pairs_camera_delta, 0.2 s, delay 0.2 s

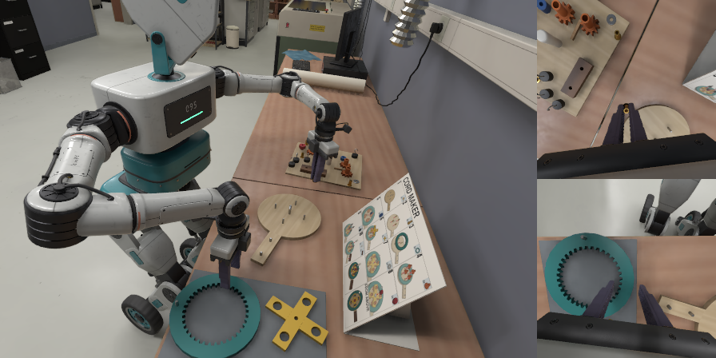R -101 251 793, -8 80 59, 30 -54 78, 56. L 177 -7 1122, -7 81 59, 42 56 -71, 11. Base. Camera 730, 8 -81 -59

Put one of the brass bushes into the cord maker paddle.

R: position x=+0 y=+0 z=+0 | L: position x=-62 y=+33 z=-57 rotation rx=-0.2 ry=-0.2 rz=+0.3 grip=-11 | base forward=+0 left=+0 turn_left=+0.0
